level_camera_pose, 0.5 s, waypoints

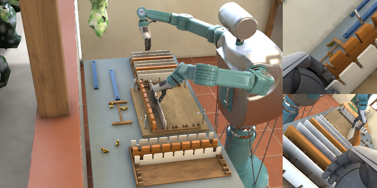R 55 1039 2055, 0 100 0, 17 0 -99, 19, tips 15 30 124, 23 63 125, 6 64 126. L 105 1073 1505, -7 100 0, 99 6 12, 0, tips 15 -39 124, 23 -54 125, 6 -54 125. Base. Camera 1933, 1 56 83, 100 -2 0
R514760764500600500517500401019t500500500i500500500m500500500 L526768626493600500599506512000t500500500i500500500m500500500 B500500500

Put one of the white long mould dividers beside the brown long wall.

Rm500500499 L526768626493600500599507512008t500504500i500496500m500495500
